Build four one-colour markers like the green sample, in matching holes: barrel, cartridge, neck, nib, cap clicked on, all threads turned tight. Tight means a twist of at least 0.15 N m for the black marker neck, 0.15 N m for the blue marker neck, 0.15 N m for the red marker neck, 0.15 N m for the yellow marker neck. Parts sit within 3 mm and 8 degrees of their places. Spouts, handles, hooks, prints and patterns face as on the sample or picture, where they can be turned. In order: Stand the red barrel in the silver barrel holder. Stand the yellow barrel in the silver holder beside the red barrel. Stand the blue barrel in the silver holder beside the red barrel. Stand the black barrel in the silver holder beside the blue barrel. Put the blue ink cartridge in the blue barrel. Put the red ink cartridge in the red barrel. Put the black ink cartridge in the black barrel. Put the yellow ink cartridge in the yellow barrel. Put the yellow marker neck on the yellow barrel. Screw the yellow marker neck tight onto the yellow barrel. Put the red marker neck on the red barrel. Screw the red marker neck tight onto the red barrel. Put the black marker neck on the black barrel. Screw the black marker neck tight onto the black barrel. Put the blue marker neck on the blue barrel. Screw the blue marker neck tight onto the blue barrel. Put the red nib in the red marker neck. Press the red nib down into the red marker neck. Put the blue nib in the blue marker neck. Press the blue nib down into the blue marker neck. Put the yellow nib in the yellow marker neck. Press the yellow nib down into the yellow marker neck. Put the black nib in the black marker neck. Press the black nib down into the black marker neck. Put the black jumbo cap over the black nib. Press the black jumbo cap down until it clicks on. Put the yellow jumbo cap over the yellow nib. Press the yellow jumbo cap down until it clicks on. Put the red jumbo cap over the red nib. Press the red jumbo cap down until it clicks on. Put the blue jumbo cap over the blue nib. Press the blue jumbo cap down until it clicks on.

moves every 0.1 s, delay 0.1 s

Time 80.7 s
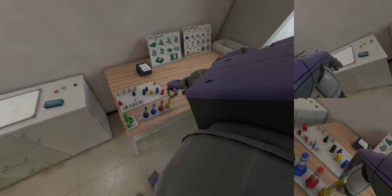C550 R539615352498600502440497580002t515534624i516558626m506545563r490543556e602518304 L383533256500600500570500429096t515512623i521394624m504394625r487393622e391532180 E455550

R500502500
Rt502512497
hold
Rt502509497i501491497
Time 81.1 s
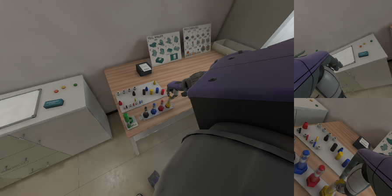C550 R539618352498600502440497580002t516534624i516558626m506545563r490543556e602519304 L383533256500600500570500429096t515512623i521394624m504394625r487393622e391532180 E455550

Rt500503499i500497499
R500499500500499500500t499499500i500501500
Rt499499500i500501500
R500499500500499500500t499498500i500502500
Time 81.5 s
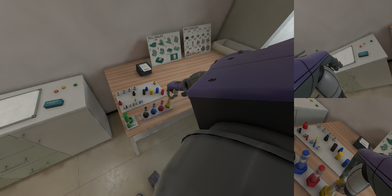C550 R539618352498600502440497580003t516534624i516559626m506545563r490543556e602519304 L383533256500600500570500429096t515512623i521394624m504394625r487393622e391532180 E455550

R500498500t500498500i500502500
R500496500t500494500i500506500m500500502r500499502
R500492500i499506500m500501504r500499505
R500490500m500499506r500498506
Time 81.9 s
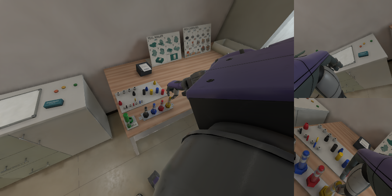C550 R539617352498600502439497579008t515530625i516562626m506545563r490542556e602518304 L383533256500600500570500429096t515512623i521394624m504394625r487393622e391532180 E455550

R500491500m500499503r500498506
R500493500m500498505r500499505
R500496500m500499505r500500504
Rm500500505
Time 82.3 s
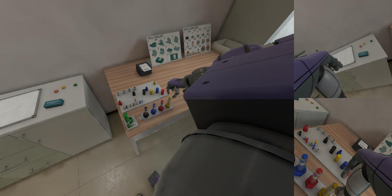C550 R539613352498600502439497579014t515527625i515567626m506544569r490540564e602515303 L383533256500600500570500429096t515512623i521394624m504394625r487393622e391532180 E455550

Rm500500502
Rm500501502
Rm500500501
Rt499496501i500506501m500500505
Rt499485502i500518502m499504521
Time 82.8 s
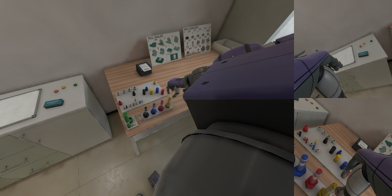C550 R539612352498600502439497579014t515526625i515567626m506543574r490540566e602515303 L383533256500600500570500429096t515512623i521394624m504394625r487393622e391532180 E455550

Rt500471500i503529500m498527543
Rt500467498i506529498m498549545
Rt501475497i506522497m501557529
Rt500487497i506511497m502537508
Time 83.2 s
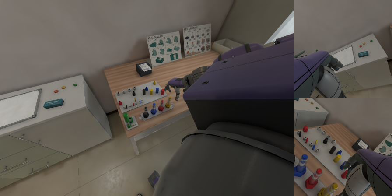C550 R539612352498600502439497579078t515495625i519599626m504577623r490540566e602515303 L383533256500600500570500429096t515512623i521394624m504394625r487393622e391532180 E455550

Rm502519500
hold
Ri501503499
hold
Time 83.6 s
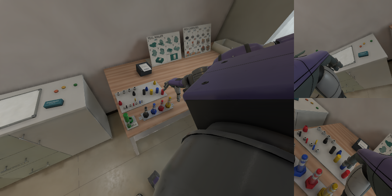C550 R539612352498600502439497579096t515488623i523602626m506606625r490540566e602515303 L383533256500600500570500429096t515512623i521394624m504394625r487393622e391532180 E455550

hold
R497498507t500511502i500496500m500495500
R494498517500501500500t500517502i500489501m500489500
R490502529500502499500t500516501i500490500m500489500
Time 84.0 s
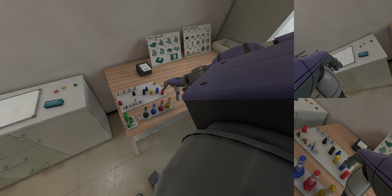C550 R538612354498600502439497579094t515493624i523600626m506603625r490540566e602515304 L383533256500600500570500429096t515512623i521394624m504394625r487393622e391532180 E455550

R486507540500502499500t500511500m500489500
R483511546499502500500t500510500i500494499m500488500
R482512548499502500500t500513500i500490500m500488500
R482513549500502499500t500513500i500489500m500488500
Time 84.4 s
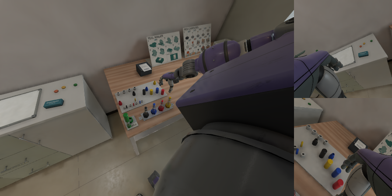C550 R532615372499600501442499581064t515509625i523589626m506588626r490540566e595520314 L383533256500600500570500429096t515512623i521394624m504394625r487393622e391532180 E455550

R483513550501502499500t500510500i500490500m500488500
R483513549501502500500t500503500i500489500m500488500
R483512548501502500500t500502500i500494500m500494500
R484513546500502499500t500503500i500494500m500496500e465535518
